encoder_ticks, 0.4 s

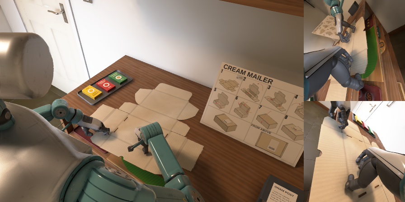R joints 35 25 -55 99 36 -60 4, 439 -45 -1, 0 0 -100, 65 76 0, 29, tips 16 16 107, 16 78 107, 6 44 74. L joints 8 39 -29 114 50 -53 -32, 392 162 -1, 17 -2 -98, -46 88 -10, 30, tips 16 -16 107, 16 -78 107, 6 -44 74. Torso joints 372. Base. Camera -75 -425 847, 63 39 -68, 50 -86 -3
2441,2335,1422,3179,2457,1368,2099,29,16,16,107,16,78,107,6,44,74,2144,2493,1718,3340,2614,1442,1682,30,16,-16,107,16,-78,107,6,-44,74,372,0,0,2048

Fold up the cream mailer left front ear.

2438,2335,1420,3170,2457,1377,2094,30,16,16,107,15,79,108,6,44,74,2156,2494,1721,3367,2609,1415,1708,29,16,-16,107,16,-78,107,6,-44,74,372,0,0,2048
